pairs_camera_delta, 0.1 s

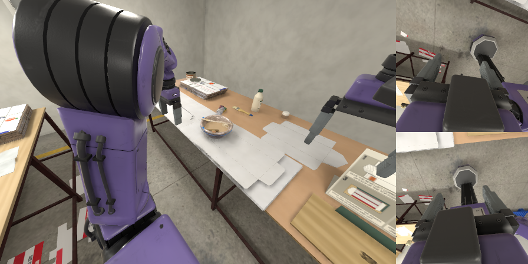R 271 34 245, 0 78 62, 67 46 -58, 94. L -113 -66 550, 0 78 62, 67 46 -58, 94. Base. Head 48 39. Camera 1561, 0 -78 -62

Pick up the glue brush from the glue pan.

R: position x=+1 y=+1 z=-1 rotation rx=+0.1 ry=+0.0 rz=+0.0 | L: position x=+1 y=+0 z=-1 rotation rx=+0.0 ry=-0.1 rz=+0.0 | base forward=+0 left=+0 turn_left=+2.4
